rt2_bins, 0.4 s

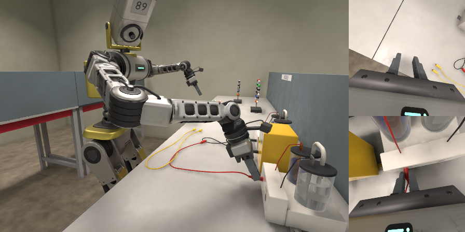R 573 -291 46, 46 -8 -88, -16 -99 1, 11. L 357 453 201, 50 5 -86, 10 -100 0, 32. Base. Camera 427 -839 350, -18 95 -23, 98 19 0

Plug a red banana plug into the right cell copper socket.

0 119 129 126 128 128 128 254 128 128 128 128 128 128 182 128 128 128
